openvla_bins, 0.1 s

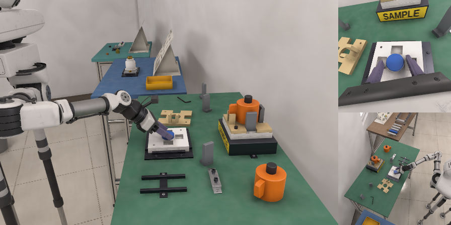R -10 77 1075, 72 52 46, 28 39 -88, 60. Base. Camera 559, -4 -91 -41

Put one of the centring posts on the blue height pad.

130 118 134 128 128 128 140 128 128 128
